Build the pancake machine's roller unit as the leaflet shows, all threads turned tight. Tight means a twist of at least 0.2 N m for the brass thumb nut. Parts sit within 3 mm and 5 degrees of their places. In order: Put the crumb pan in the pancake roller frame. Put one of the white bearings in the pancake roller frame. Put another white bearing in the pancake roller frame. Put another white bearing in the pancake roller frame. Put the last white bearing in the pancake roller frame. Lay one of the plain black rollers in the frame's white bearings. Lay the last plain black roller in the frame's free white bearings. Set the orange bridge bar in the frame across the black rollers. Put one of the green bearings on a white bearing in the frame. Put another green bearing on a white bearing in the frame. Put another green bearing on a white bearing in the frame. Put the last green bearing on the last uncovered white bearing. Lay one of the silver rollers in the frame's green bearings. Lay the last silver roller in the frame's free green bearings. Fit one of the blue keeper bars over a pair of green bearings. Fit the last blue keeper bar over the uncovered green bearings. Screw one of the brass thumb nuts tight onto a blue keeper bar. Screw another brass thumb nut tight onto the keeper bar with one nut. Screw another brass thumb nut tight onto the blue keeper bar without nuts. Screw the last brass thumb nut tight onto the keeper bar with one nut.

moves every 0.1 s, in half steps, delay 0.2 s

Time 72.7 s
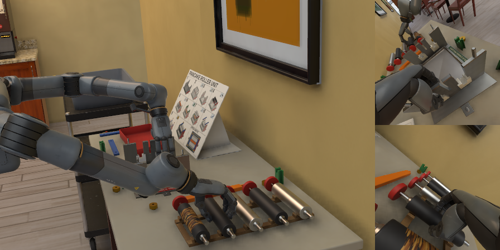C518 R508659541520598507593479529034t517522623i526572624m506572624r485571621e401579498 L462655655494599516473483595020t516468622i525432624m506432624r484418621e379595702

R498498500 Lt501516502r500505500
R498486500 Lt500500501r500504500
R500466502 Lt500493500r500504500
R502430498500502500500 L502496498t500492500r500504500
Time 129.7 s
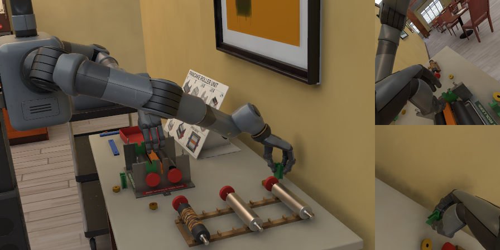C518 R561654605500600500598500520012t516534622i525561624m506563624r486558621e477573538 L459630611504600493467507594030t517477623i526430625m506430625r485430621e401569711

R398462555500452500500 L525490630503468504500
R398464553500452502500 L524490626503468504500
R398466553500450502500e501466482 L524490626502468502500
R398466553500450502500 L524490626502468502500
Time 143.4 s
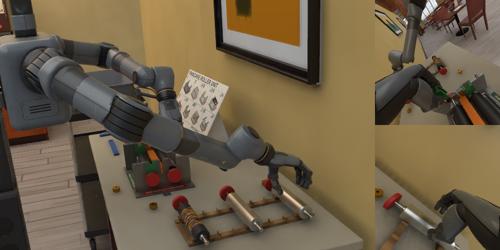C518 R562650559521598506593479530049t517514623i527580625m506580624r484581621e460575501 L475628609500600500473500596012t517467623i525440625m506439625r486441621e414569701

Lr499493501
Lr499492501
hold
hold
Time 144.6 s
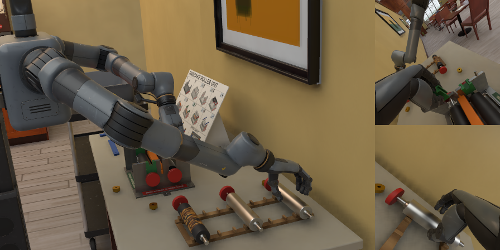C518 R562656559520598506593479529049t517514623i527580625m506580624r484581621e460579503 L475633609501600496471504596012t517467623i525439625m506439625r485429621e413572702

R500502498 L498536500e499514494
L498538500
L500534500
L500524500
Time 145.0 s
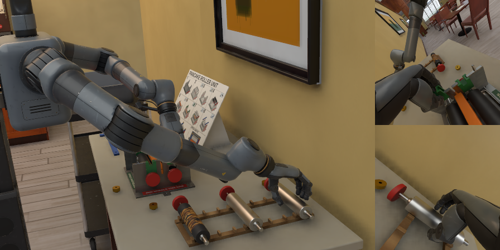C518 R562658559521598506593479529049t517514623i527580625m506580624r484581621e460582504 L475640609501600496471504596012t517467623i525439625m506439625r485429621e413574701

L500514500
L498506500
hold
hold
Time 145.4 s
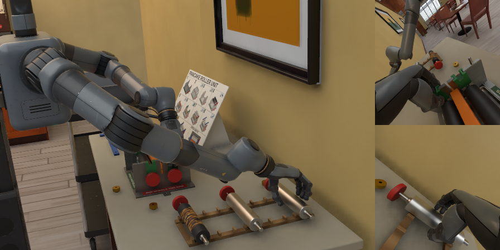C518 R562658559521598506593479529049t517514623i527580625m506580624r484581621e459582504 L475645609501600496471504596012t517467623i525439625m506439625r485429621e413577699

hold
Rt500505500i499495500m500495500r501494500 Lt501491497i500506498m500504498r500496500
Rt500511500i499489500m500489500r501489500 Lt499500500i500501500m500501500r500501500
Rt500512500i499488500m500489500r501488500 Lt500501500i500499500m500499500r500499500
Rt500510500i499488500m500489500r501487500 Lt500501500i500498500m500498500
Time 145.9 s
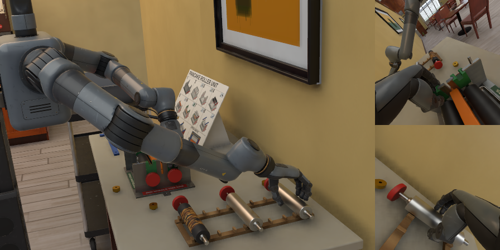C518 R562658558521598506593479529044t517516623i526577625m506577624r485577621e459582504 L475646609501600496471504596012t517468623i525439625m506438624r485427621e412577699

Rt501504499i500498499m500500499r500499499 L500500500t501501500i500498500m500498500r500497500
Rt502519495i500493497m500498498r500497499 Lt500502500i500497500m500497500r500497500
R498502500t503531490i499487495m500495497 Lt500507500i501493500m500494500r499494500
Rt503532490i499484496m500492498r500496499 Lt500506500m500494500r500497500
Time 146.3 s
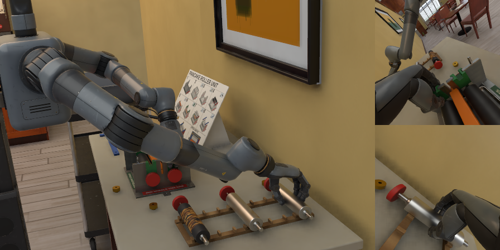C518 R562658558521598506593479529036t517519624i526571625m506571625r485570621e460581504 L475646609501600496471504596017t517470623i525437625m506436625r485426621e412577699

Rt503532490i499482495m500490497r500494498 Lr500500499
Lr500503500
R500492500i499481495r500495499 Lt500501500r500504500
R500478500e505480491 L500498500r500505500
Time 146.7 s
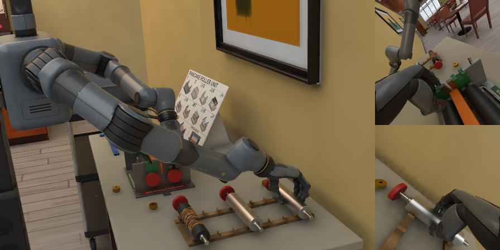C518 R562658559521598506593479529033t517522623i526571624m506571624r485570621e459582504 L475646609501600496471504596029t517476623i526430625m506430625r485423621e412577699

R500450500e505462483 L500496500r500505500
R500418500e504442475 L498496500
R500390502e505424473 L498488500
R498374502e503412473 L496476501
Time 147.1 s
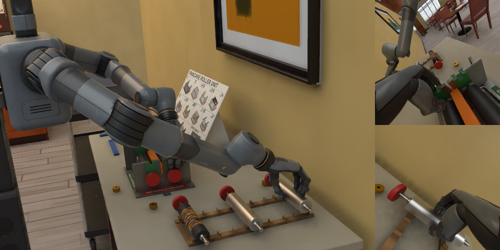C518 R562651558521598506593479529033t517521623i526570625m506571624r485570621e460578502 L475645609501600496471504596030t517476623i526430625m506430625r485429621e412577699

R489370506500494500500 L498452502500498498500
R474376515500482500500 L501422506500496500500
R452402527500462500500 L499412531500486500500
R428444541498442502500 L500424569500470502500e454454549
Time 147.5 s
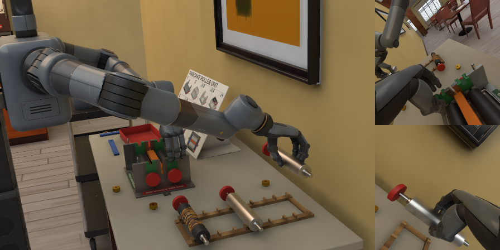C518 R561625560521598507592478533033t517521623i526570625m506571624r485570621e460560496 L475638609502600496470504595030t517476623i526430625m506430625r485430621e412575701

R419478549498436502500 L500450593500460502500e438460552
R429494547500442500500 L501478595500458502500
R438504541500446500500 L502496589500460502500
R438506539500446500500 L504498589502460502500
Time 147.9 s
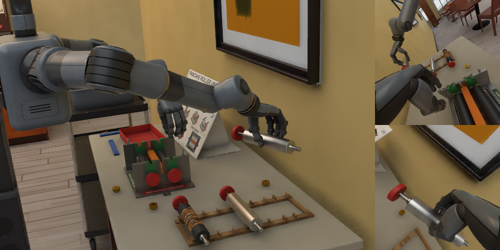C518 R546615568516598513572479567033t517521623i526570625m506571624r485570621e455545492 L475623625502600497449504586030t517476623i526430625m506430625r485430621e404566710

R430504543500442502500e504514501 L503498595502458502500
R423504548500436502500 L500496604500454502500
R416504553500430502500 L500496614500450500500
R411504558500426502500 L501496622502446502500
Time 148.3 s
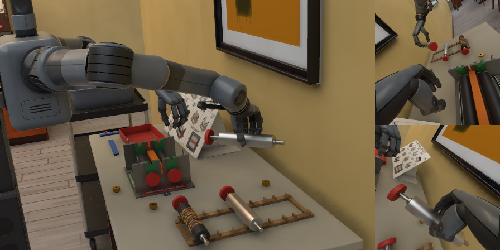C518 R531616577509598518538480590033t517521623i526570625m506571624r485570621e455543492 L476623645501600498424502565030t517476623i526430625m506430625r485430621e390563717

R413506558500426502500 L504496623502446502500
R413508558500426502500e535532535 L504496623500446502500
R413508558500426502500e538532540 L504498623500446502500
R413506558500426500500e542534552 L503496621500446502500
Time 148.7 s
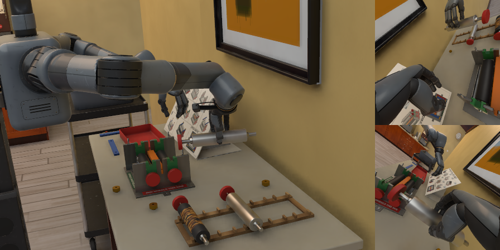C518 R511618590498598520485480597033t517521623i526570625m506571624r485570621e459550495 L477622672501600499404501529030t517476623i526430625m506430625r485430621e375559721

R411506560500426502500e543534559 L501496609500452502500
R411506560500428502500e542532566 L502496589502460502500
R411506558498428500500 L501498563502472500500
R413506558498426500500 L500500535500484500500
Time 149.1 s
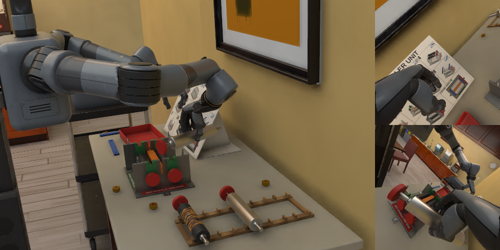C518 R492620602488598516435480574033t517521623i526570625m506571624r485570621e468556506 L477621698500600499400500491030t517476623i526430625m506430625r485430621e368555722

R411506558500426502500 L500498514
R411506558500428502500e528526603
R411506558498428500500e522518612 L500498498502500500500
R414510556498432500500e514510615 L498500498
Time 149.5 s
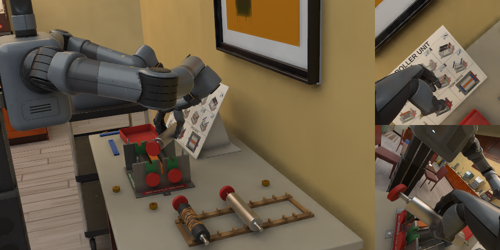C518 R472622615481598506406480527033t517521623i526570625m506571624r485570621e476564524 L478621705500600499402499480030t517476623i526430625m506430625r485430621e367555722

R423522548500440500500e505508607
R442532537500454500500e495514586
R469534518500476500500e492516548
R491526504
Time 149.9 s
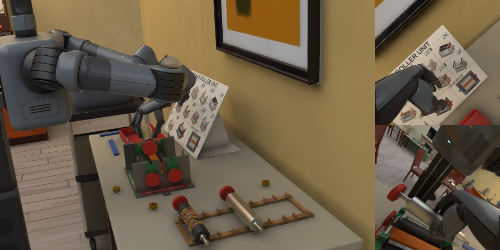C518 R454626626481598495404480480033t517521623i526570625m506571624r485570621e480567549 L477621705500600499402500480030t517476623i526430625m506430625r485430621e367555722

R500514498502500500500
hold
R498498500500500500500
hold
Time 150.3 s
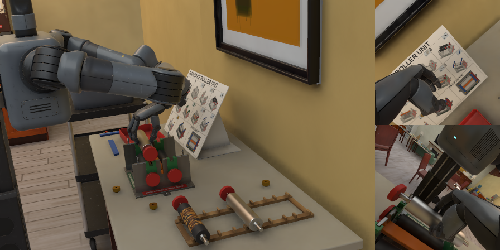C518 R452631627481598494406480473033t517521623i526570625m506571624r485570621e479570555 L477621704500600500402500480030t517476623i526430625m506430625r485430621e367555722

hold
hold
hold
hold
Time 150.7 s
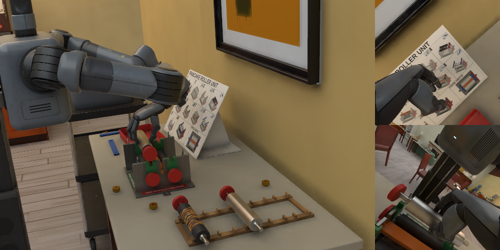C518 R451631628481598494406480473033t517521623i526570625m506571624r485570621e478570555 L477621705500600499402500480030t517476623i526430625m506430625r485430621e367555722

R500508500
R500518500
R500526500500498500500
R500528500
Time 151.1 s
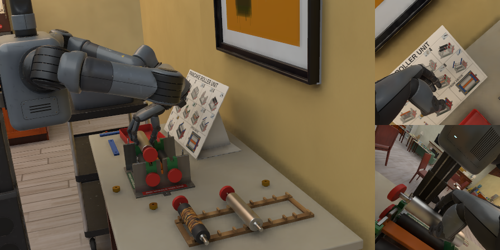C518 R452633628481598494406480473033t517521623i526570625m506571624r485570621e478570556 L477621704500600499402500480030t517476623i526430625m506430625r485430621e367555722

R500526498
R500522498
R500518500
R500514500
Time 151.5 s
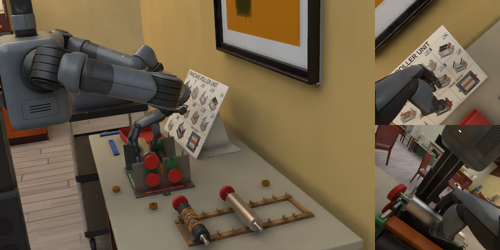C518 R452639627481598494406480472033t517521623i526570625m506571624r485570621e477573557 L477621705500600499402500480030t517476623i526430625m506430625r485430621e367555722

hold
R498500500
hold
hold
hold
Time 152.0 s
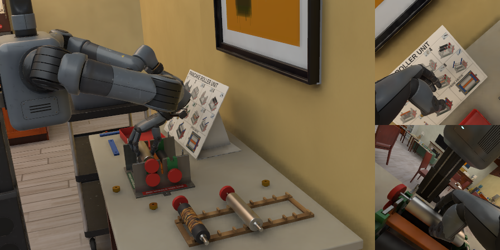C518 R452641628481598494406480472033t517521623i526570625m506571624r485570621e477575557 L477621705500600499402500480030t517476623i526430625m506430625r485430621e367555722

hold
Rt502523494i499488497m500494499r500497499
Rt500507499i500496500m500498500r500499500
R500498500t500499500i500501500m500501500r500501500
R500496500t500499500i500501500r500501500
R500494500t500499500i500502500m500502500r500502500
R500490500t500498500i500502500m500503500r500503500
R500482498t500494500i501506500m500506500r499507500
R500468498t500494500i501507500m500506500r499508500e508480497
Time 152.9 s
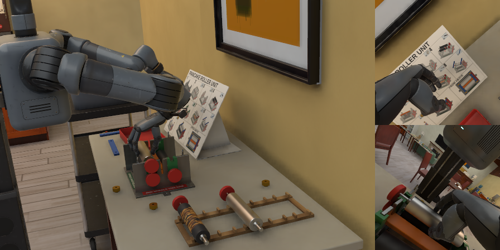C518 R452641628481598494406480472037t516519624i526572625m506572624r485572621e477575557 L477621705500600499402500480030t517476623i526430625m506430625r485430621e367555722

R502442500t500496500e511468494
R506418497502504500500t500499500m500502500e513462483
R524410484506522497500m500501500e516452440
R545420466511542492500
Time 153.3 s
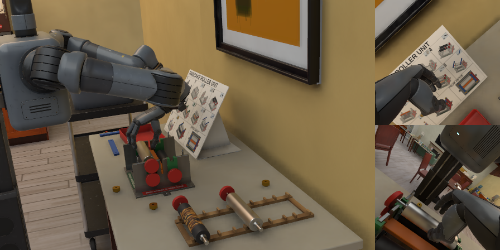C518 R452633628481598494406481472050t516513624i526579625m506579625r484580621e478571556 L477621704500600499402500480030t517476623i526430625m506430625r485430621e367555722

R561454453514556487500
R569492445514564485500
R571514443511568484500
R569520445507570483500
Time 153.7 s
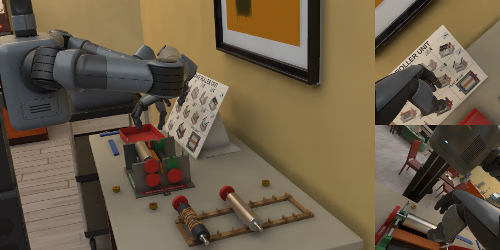C518 R461617622488599506401488499051t516513624i527580625m506580625r484580621e480561537 L477621705500600499402500480030t517476623i526430625m506430625r485430621e367555722

R568522447505570483500e456468400
R566524446503570485500e452466415
R563526444500570490500e455468427
R563526442501570492500
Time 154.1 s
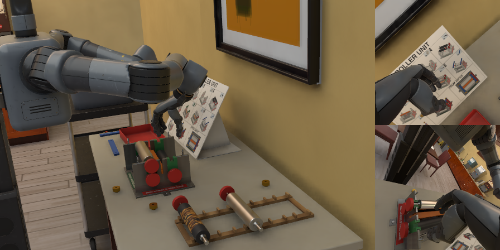C518 R477621610507599514413499549051t516513624i527580625m506580625r484580621e472556511 L477621704500600499402500480030t517476623i526430625m506430625r485430621e367555722

R563526440499570494500
R561526441499570496500
R557528441500570498500
R556530439500570500500
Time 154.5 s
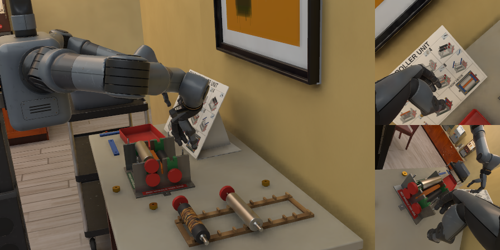C518 R492627596519598507452504587051t516513624i527580625m506580625r484580621e462550497 L477621704500600499402500480030t517476623i526430625m506430625r485430621e367555722

R556530437504570501500
R554532436507570503500
R551534432509572505500
R551534430511570504500
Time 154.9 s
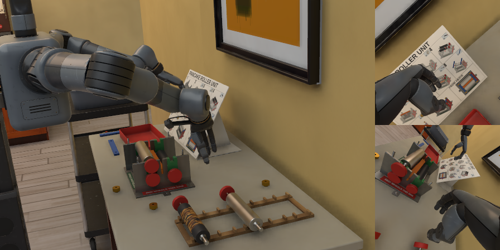C518 R504633583519598497503502600051t516513624i527580625m506580625r484581621e454547491 L477621705500600499402500480030t517476623i526430625m506430625r485430621e367555722

R547534431514568502500
R545534431516568501500
R542536430518568499500
R538534430520566497500
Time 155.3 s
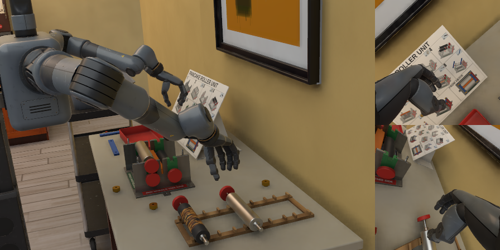C518 R515640568514599497553495584051t516513624i527580625m506580625r484581621e448551486 L477621704500600499402500480030t517476623i526430625m506430625r485430621e367555722

R533532435519560495500
R529528444515552491500
R519520460511538492500
R512512476507524495500
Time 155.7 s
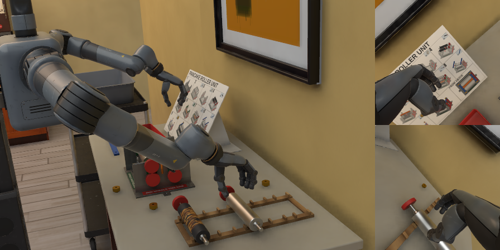C518 R523647553515599505586484548051t516513624i527580625m506580625r484581621e439563481 L477621704500600499402500480030t517476623i526430625m506430625r485430621e367555722

R506506489
hold
hold
hold
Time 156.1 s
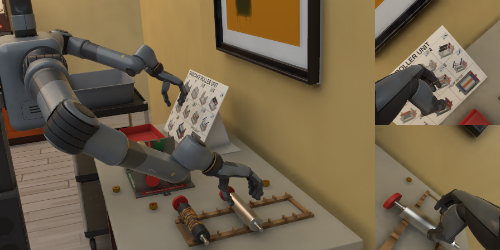C518 R526650547520598507593479529051t516513624i527580625m506580625r484581621e434571480 L477621704500600499402500480030t517476623i526430625m506430625r485430621e367555722

hold
R500508500
R500518502e503510504
R500530502
R500538500
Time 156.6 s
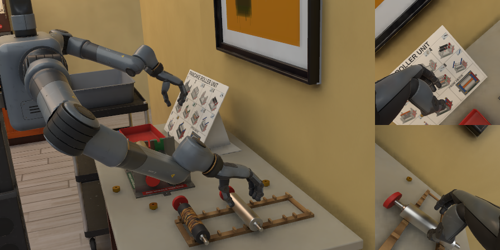C518 R526651547520598507593479529051t516513624i527580625m506580625r484581621e434572481 L477621704500600499402500480030t517476623i526430625m506430625r485430621e367555722

R500532498
R498522498500502500500
R498510500
hold
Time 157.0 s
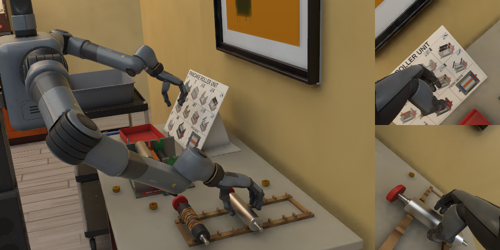C518 R527658547520598507593479529051t516513624i527580625m506580625r484581621e434577482 L477621704500600499402500480030t517476623i526430625m506430625r485430621e367555722

hold
Rt500506500i499494500m500494500r501494500
Rt500512500i499489500m500489500r501489500
Rt500512500i499488500m500488500r501488500
Rt500511500i499487500m500491500r501487499
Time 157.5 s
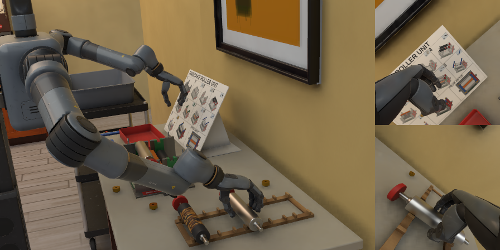C518 R526659547520598507593479529044t516516624i526577625m506576625r485577621e433579483 L477621704500600499402500480030t517476623i526430625m506430625r485430621e367555722

Rt501510498i500494499m500498499r500497499
Rt503524493i499489496m500496497r500496499
Rt504535488i499485494m500494496r500495498
Rt504533489i499483494m500492497r500495499
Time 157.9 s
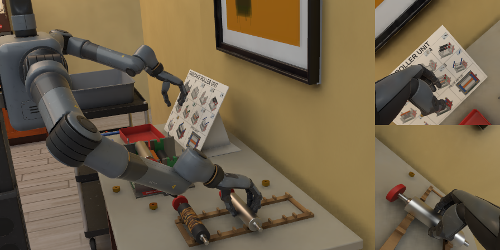C518 R527659547520598507593479529035t516519624i526570626m506571625r485570622e433579483 L477621705500600499402500480030t517476623i526430625m506430625r485430621e367555722

R500492500t504534489i498480494m500489497
R500478500r500494498
R501452504500496500500
R498422513498490502500
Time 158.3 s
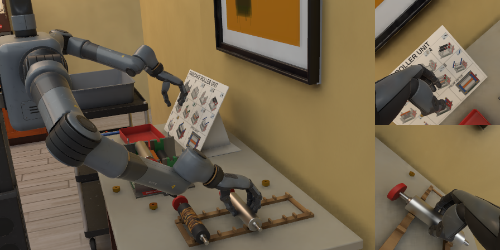C518 R526658547520598506593479529034t516521624i526571625m506571624r485571622e433578482 L477621704500600499402500480030t517476623i526430625m506430625r485430621e367555722

R492410534492474503500
R484420558483452507500r500496499
R480436571479440508500
R478454573478436504500
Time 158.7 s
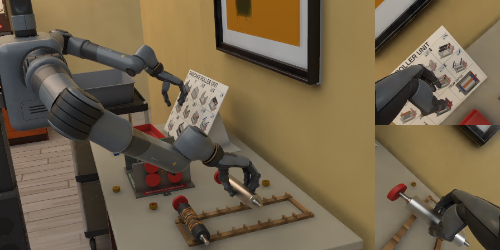C518 R525643552517598505588483544034t517521624i526571625m506571624r485570621e437564480 L477620704500600500402500480030t517476623i526430625m506430625r485430621e367555722

R475464576478432502500
R473468576480430500500
R467468577481428497500
R463470576485428495500
